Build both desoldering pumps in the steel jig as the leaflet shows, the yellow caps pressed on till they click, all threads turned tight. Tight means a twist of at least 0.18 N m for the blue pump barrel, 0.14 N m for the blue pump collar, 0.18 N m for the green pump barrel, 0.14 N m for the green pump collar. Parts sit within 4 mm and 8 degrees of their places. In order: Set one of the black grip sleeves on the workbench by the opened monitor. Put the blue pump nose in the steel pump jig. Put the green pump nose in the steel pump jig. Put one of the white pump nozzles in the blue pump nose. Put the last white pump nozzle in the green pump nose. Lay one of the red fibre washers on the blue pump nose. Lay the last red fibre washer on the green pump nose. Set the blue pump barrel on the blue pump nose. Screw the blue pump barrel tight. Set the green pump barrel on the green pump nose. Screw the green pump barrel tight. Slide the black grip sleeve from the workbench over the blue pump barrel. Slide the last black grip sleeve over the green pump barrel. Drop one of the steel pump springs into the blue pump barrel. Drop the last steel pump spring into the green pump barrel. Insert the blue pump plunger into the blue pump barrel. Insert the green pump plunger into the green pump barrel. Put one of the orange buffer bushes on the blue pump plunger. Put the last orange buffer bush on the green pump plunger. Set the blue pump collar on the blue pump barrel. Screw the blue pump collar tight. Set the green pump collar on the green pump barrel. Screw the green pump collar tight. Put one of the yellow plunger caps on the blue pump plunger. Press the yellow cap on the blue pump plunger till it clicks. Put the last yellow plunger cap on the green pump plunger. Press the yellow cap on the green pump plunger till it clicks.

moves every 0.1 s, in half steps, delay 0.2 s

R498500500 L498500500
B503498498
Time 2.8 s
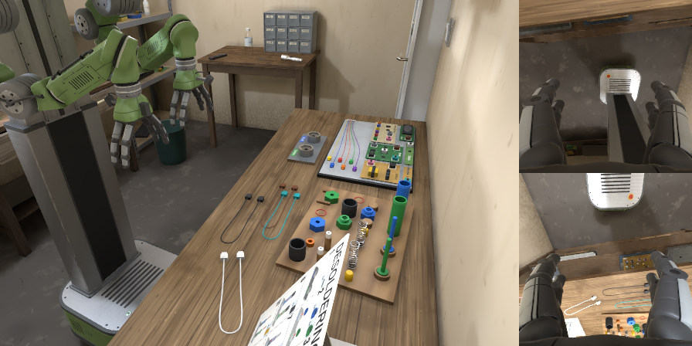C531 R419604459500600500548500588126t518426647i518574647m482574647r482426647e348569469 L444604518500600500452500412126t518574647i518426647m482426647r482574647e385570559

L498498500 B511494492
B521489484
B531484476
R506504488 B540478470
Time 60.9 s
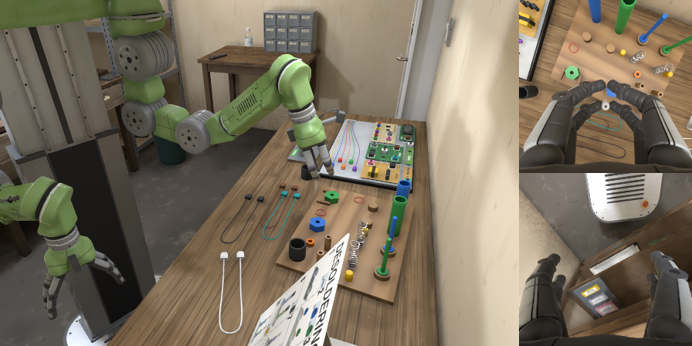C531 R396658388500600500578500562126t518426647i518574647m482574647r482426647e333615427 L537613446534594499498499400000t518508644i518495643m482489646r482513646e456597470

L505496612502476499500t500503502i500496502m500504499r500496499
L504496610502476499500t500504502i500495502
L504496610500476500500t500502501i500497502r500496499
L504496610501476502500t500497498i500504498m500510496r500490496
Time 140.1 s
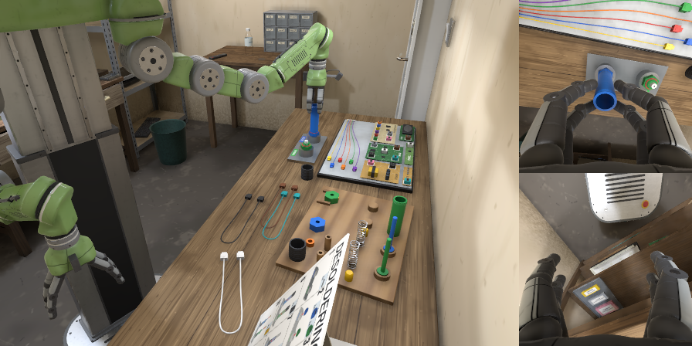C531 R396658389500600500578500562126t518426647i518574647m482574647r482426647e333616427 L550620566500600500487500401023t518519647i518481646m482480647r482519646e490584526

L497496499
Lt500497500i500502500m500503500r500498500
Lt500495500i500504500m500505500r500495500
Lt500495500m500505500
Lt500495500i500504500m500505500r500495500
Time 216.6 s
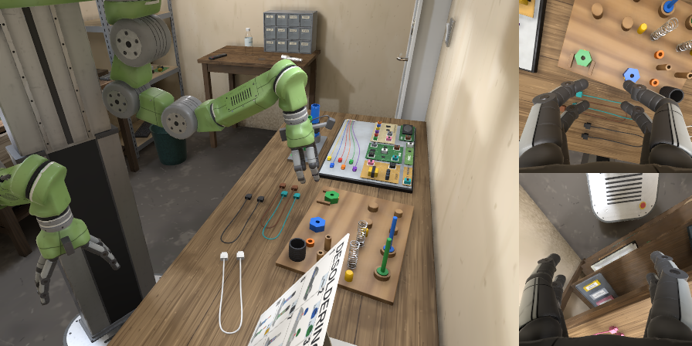C531 R396646388500600500578500562126t518426647i518574647m482574647r482426647e333605427 L529622447526597495483499401050t518533646i518467647m482467646r482533646e446590475

L478522395498514492500
L478522395498514492500
L480522399498516492500
L483520404497514495500
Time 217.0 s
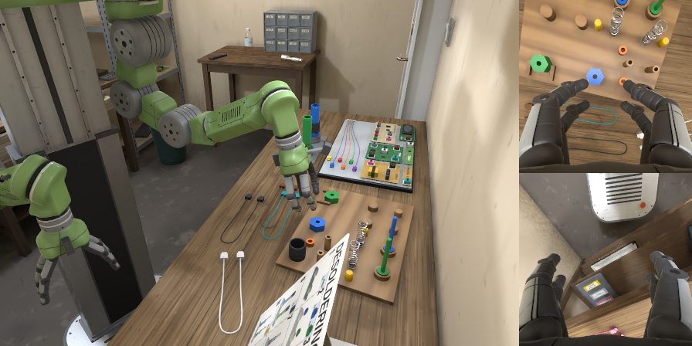C531 R396646388500600500578500562126t518426647i518574647m482574647r482426647e333605427 L525628423530595492473500404050t518533646i518467647m482467646r482533646e446594469

L486516425497510495500
L491510450498508497500
L494504476
hold
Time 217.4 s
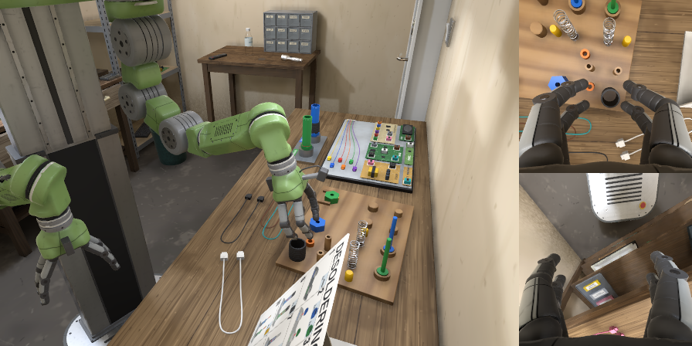C531 R396646388500600500578500562126t518426647i518574647m482574647r482426647e333605427 L522632406532594489465501406050t518533646i518467647m482467646r482533646e447595463

hold
hold
hold
hold
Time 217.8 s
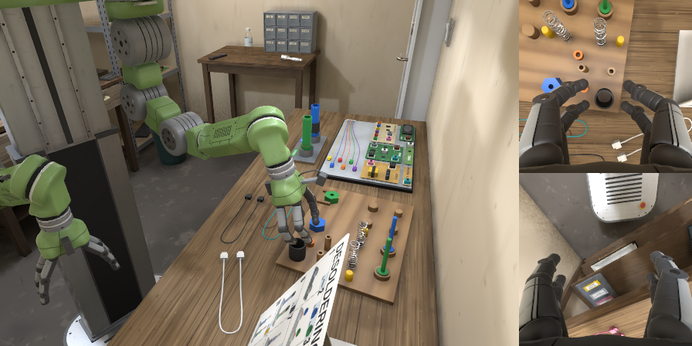C531 R396646388500600500578500562126t518426647i518574647m482574647r482426647e333605427 L522632406532594488464500407050t518533646i518467647m482467646r482533646e447595463

L501500502
hold
L499498503
Le507534496
hold
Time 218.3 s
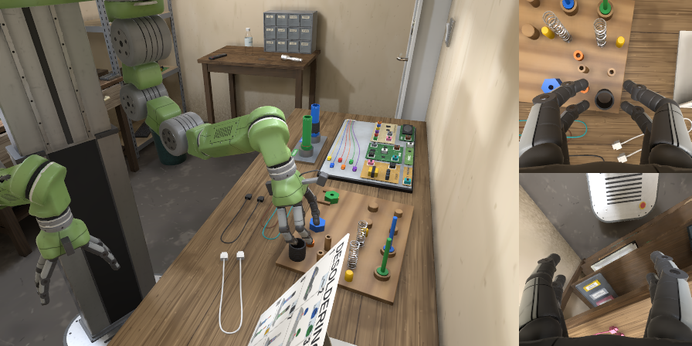C531 R396646388500600500578500562126t518426647i518574647m482574647r482426647e333605427 L522632406532594488464500407050t518533646i518467647m482467646r482533646e447595462

L498502501
L497516504
L497532504
L497542504
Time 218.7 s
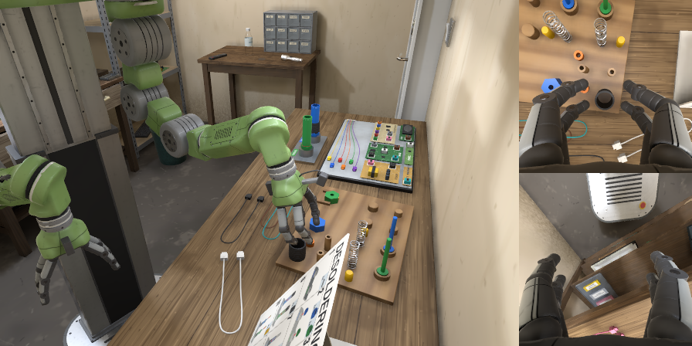C531 R396646388500600500578500562126t518426647i518574647m482574647r482426647e333605427 L522633406532594488464500407050t518533646i518467647m482467646r482533646e447597463

L497542504499500498500
L499532503
L498520501
L498510501
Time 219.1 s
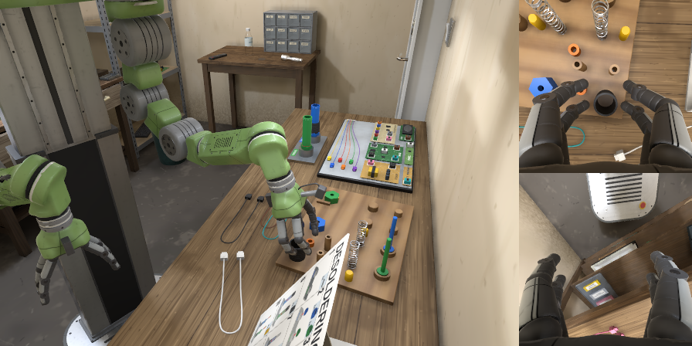C531 R396646388500600500578500562126t518426647i518574647m482574647r482426647e333605427 L522642406532594488464500407050t518533646i518467647m482467646r482533646e446601464

hold
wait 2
Lt500495500i500505500m500505500r500495500
Lt500490500m500510500r500490500
Lt500495500i500505500m500505500r500496500
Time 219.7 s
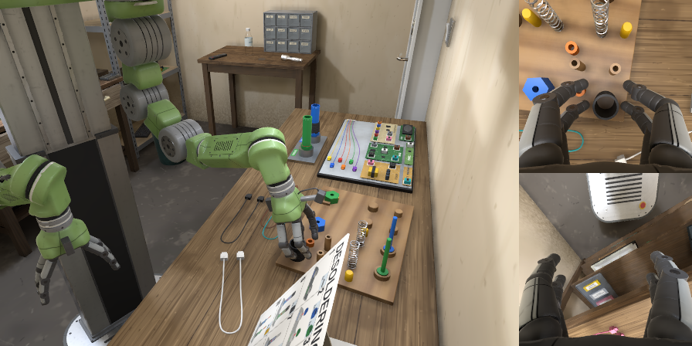C531 R396646388500600500578500562126t518426647i518574647m482574647r482426647e333605427 L522643406532594488464500407049t518533646i518467647m482467647r482533646e446601464

L498498501t500495500i500505500m500505500r500496500
Li500505500m500500499r500501500
Lt500499500i500502500m500503500r500498500
Lt500495498i500508497m500510497r500490497
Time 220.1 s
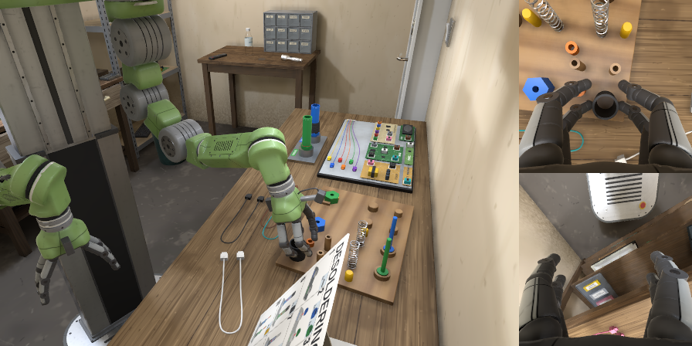C531 R396646388500600500578500562126t518426647i518574647m482574647r482426647e333605427 L522643406532594488464500407034t518524646i518474647m482473647r482527646e446601464

Lt500489496i500516494m500519494r500481494
Lt500486495i500520493m500523492r500476492
Li500514495
L499490503t500509504i500489505m500502501r500497501
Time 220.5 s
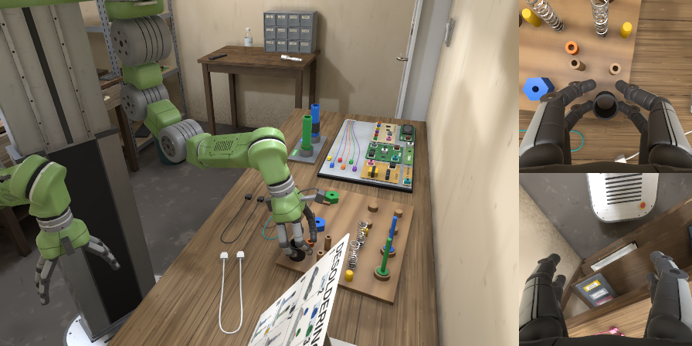C531 R396646388500600500578500562126t518426647i518574647m482574647r482426647e333605427 L522643406532594488464500407009t518514643i518488642m482475646r482525646e446601464

L499474503
L503462517500496500500
L506458540500490500500m500504500r500495500
L514460566500486500500m500505499
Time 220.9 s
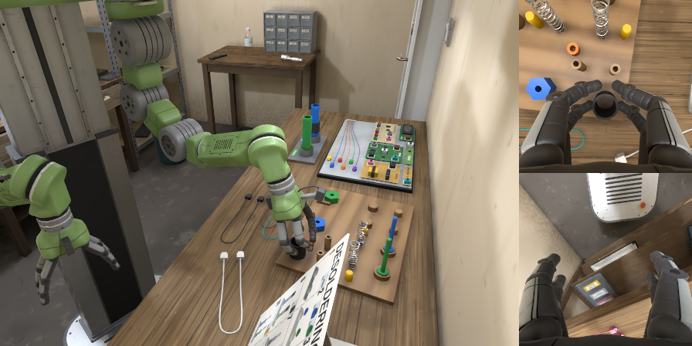C531 R396646388500600500578500562126t518426647i518574647m482574647r482426647e333605427 L522640407532594488465500407024t518521646i518481646m482474647r482526647e446600464

L519466588500480500500m500506499r500494499
L524468601500476500500i500499500m500507499
L524468605501476502500m500507498r500493498
L524468608503476501500m500507498
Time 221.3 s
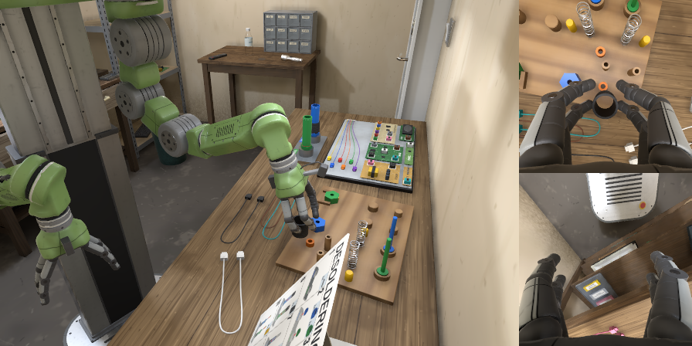C531 R396646388500600500578500562126t518426647i518574647m482574647r482426647e333605427 L526631425534594492478499402029t518523647i518478647m482474648r482526648e444598470

L523468606502476499500m500508498r500492498
L523468606502476499500
L523468606503476501500m500509498r500491497
L523468606503474501500m500509497
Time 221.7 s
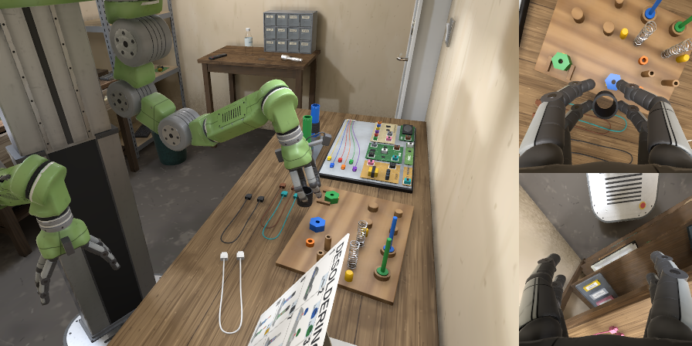C531 R396646388500600500578500562126t518426647i518574647m482574647r482426647e333605427 L531625445535594497494499400029t518523647i518477647m482474647r482526648e444596475

L519470608500474500500m500510497r500491497
L516468608500476500500r500490497
L512466608502476499500m500511497
L509468607503476501500r500489497
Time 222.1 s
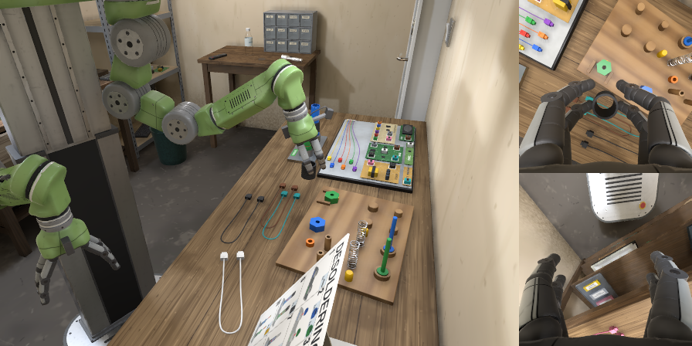C531 R396646388500600500578500562126t518426647i518574647m482574647r482426647e333605427 L536619468534594503512499401029t518523647i518477647m482475647r482526647e447593479

L508468608503476501500e522488522
L509468607502476499500m500512497r500488497e525488525
L508468608502476499500e526486527
L508466608502476499500m500513496r500487496
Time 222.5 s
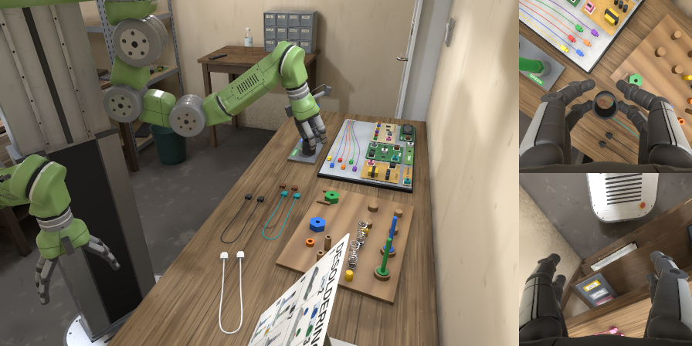C531 R396646388500600500578500562126t518426647i518574647m482574647r482426647e333605427 L538611495533594510531500405029t518523647i518477647m482475647r482525647e451590484

L507468606502476499500
L507468606502476499500
L507468606500476500500m500514496r500486496
L506474602500476500500
